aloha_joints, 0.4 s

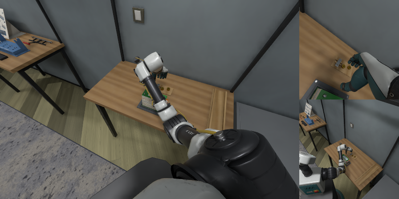R joints 30 17 94 -14 -99 50, 524 -425 152, 1 2 -100, 51 -86 -1, 68, tips 15 5 125, 21 88 126, 4 88 125, -12 89 121, -27 87 110. Torso joints 360. Base. Head -34 49. Camera 76 -58 661, 52 -36 -77, -56 -83 1
[0.523, 0.300, 1.636, -0.241, -1.736, 0.865, 0.71, 0.015, 0.005, 0.125, 0.021, 0.088, 0.126, 0.004, 0.088, 0.125, -0.012, 0.089, 0.121, -0.027, 0.087, 0.110, 0.360, 0.000, 0.000, 0.000, -0.598, 0.849]

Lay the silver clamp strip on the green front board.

[0.586, 0.306, 1.323, -0.266, -1.500, 0.928, 0.71, 0.015, 0.005, 0.125, 0.021, 0.088, 0.126, 0.004, 0.088, 0.125, -0.012, 0.089, 0.121, -0.028, 0.091, 0.108, 0.360, 0.000, 0.000, 0.000, -0.597, 0.849]
